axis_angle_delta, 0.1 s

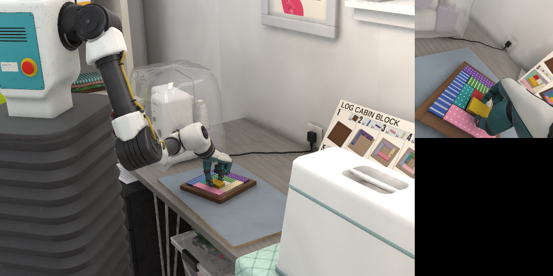R 318 -379 51, 3 4 -100, 89 -45 0, 14, tips 15 27 124, 16 67 125, 6 45 63, -10 43 55, -22 42 51. Base. Camera -1313 -894 841, 89 29 -35, 29 -95 -5

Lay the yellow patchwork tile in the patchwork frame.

position: 0.0 0.1 -0.1; rotation: -0.89 0.46 0.00 2.5; gripper: 0.0; thumb: 0.1 1.0 -0.3; index: 0.1 -1.0 -0.3; middle: 0.0 -0.1 0.1; ring: 0.0 -0.1 0.0; little: 0.1 0.0 0.1
base: 0.0 0.0 0.0
